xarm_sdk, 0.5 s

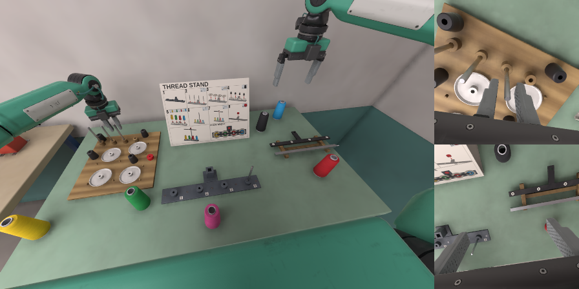R 585 -351 1102, 0 0 -100, 0 -100 0, 110. L 719 374 874, 1 -1 -100, 26 -96 1, 24. Base. Camera 134 -13 1325, 66 -11 -74, -16 -99 0
right.set_servo_cartesian([585.2, -350.8, 1102.4, 180.0, 0.1, 0.0])
right.set_gripper_position(850)
left.set_servo_cartesian([719.3, 374.3, 874.4, 179.5, -0.6, 15.3])
left.set_gripper_position(185)
base.move(0.0, 0.0, 0.0)

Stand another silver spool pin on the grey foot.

right.set_servo_cartesian([585.1, -350.9, 1102.3, 180.0, 0.1, 0.0])
left.set_servo_cartesian([719.2, 374.4, 874.1, 179.5, -0.6, 15.3])
left.set_gripper_position(0)
